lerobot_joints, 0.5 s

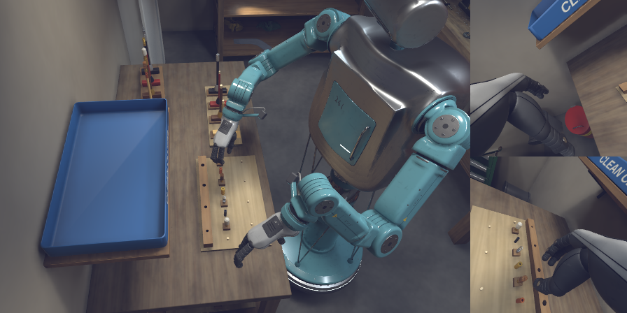R joints 31 36 -37 117 36 -77 18, 450 -149 164, -1 0 -100, 86 51 -1, 35, tips 15 22 124, 24 72 125, 6 72 125. L joints 43 17 -10 108 18 -106 15, 537 247 292, 0 0 -100, -100 0 0, 96, tips 15 12 123, 21 -106 124, 4 -106 125. Torso joints 395. Base. Camera 782 552 1104, -30 -56 -77, -90 43 4
{"right_j1.pos": 30.6, "right_j2.pos": 35.6, "right_j3.pos": -37.4, "right_j4.pos": 116.8, "right_j5.pos": 36.4, "right_j6.pos": -76.8, "right_j7.pos": 18.0, "right_grip.pos": 36, "right_thumb_x.pos": 15.0, "right_thumb_y.pos": 21.9, "right_thumb_z.pos": 124.2, "right_index_x.pos": 23.6, "right_index_y.pos": 71.7, "right_index_z.pos": 125.0, "right_middle_x.pos": 6.5, "right_middle_y.pos": 72.1, "right_middle_z.pos": 125.0, "left_j1.pos": 42.7, "left_j2.pos": 17.0, "left_j3.pos": -10.1, "left_j4.pos": 107.6, "left_j5.pos": 17.7, "left_j6.pos": -105.8, "left_j7.pos": 14.8, "left_grip.pos": 100, "left_thumb_x.pos": 15.2, "left_thumb_y.pos": 12.0, "left_thumb_z.pos": 123.1, "left_index_x.pos": 21.2, "left_index_y.pos": -105.7, "left_index_z.pos": 124.2, "left_middle_x.pos": 4.1, "left_middle_y.pos": -106.2, "left_middle_z.pos": 125.3, "t1.pos": 395.1, "forward.pos": 0.0, "left.pos": 0.0, "turn_left.pos": 0.0}

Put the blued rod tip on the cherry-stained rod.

{"right_j1.pos": 34.5, "right_j2.pos": 16.2, "right_j3.pos": -47.0, "right_j4.pos": 95.4, "right_j5.pos": 20.7, "right_j6.pos": -69.7, "right_j7.pos": 21.2, "right_grip.pos": 37, "right_thumb_x.pos": 15.1, "right_thumb_y.pos": 21.8, "right_thumb_z.pos": 124.2, "right_index_x.pos": 23.6, "right_index_y.pos": 72.1, "right_index_z.pos": 125.2, "right_middle_x.pos": 6.4, "right_middle_y.pos": 72.2, "right_middle_z.pos": 125.1, "left_j1.pos": 42.7, "left_j2.pos": 17.0, "left_j3.pos": -10.1, "left_j4.pos": 107.6, "left_j5.pos": 17.7, "left_j6.pos": -105.8, "left_j7.pos": 14.8, "left_grip.pos": 100, "left_thumb_x.pos": 15.2, "left_thumb_y.pos": 12.0, "left_thumb_z.pos": 123.1, "left_index_x.pos": 21.2, "left_index_y.pos": -105.7, "left_index_z.pos": 124.2, "left_middle_x.pos": 4.1, "left_middle_y.pos": -106.2, "left_middle_z.pos": 125.3, "t1.pos": 395.1, "forward.pos": -0.2, "left.pos": -0.1, "turn_left.pos": 0.0}
